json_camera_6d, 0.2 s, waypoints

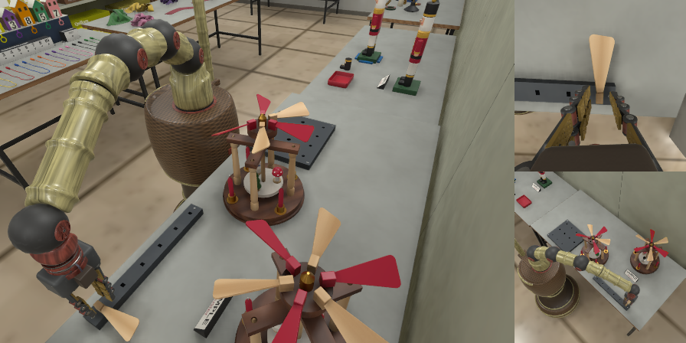R -368 296 686, -3 73 68, -40 62 -67, 34. Base. Camera 726, -3 -75 -66
{"arm": {"position": [-0.368, 0.296, 0.686], "rotation": [0.914, 0.298, -0.275, -0.404, 0.617, -0.675], "gripper": 0.034}, "base": [0.000, 0.000, 0.000]}

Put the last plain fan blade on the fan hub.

{"arm": {"position": [-0.366, 0.314, 0.703], "rotation": [0.914, 0.298, -0.275, -0.405, 0.616, -0.676], "gripper": 0.034}, "base": [0.000, 0.000, 0.000]}
